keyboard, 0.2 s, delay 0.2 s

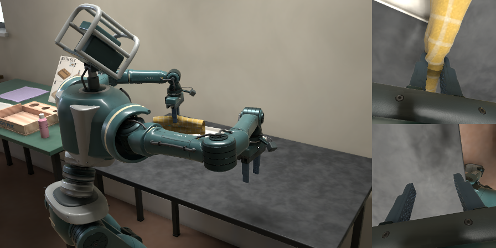R 196 699 1241, 1 100 0, -61 0 -79, 60. L -72 725 1835, 1 100 0, -33 1 -94, 18. Base. Camera 1620, -1 38 93, 100 3 0

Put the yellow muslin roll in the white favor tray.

L> x6 B 2 -8 -0.7
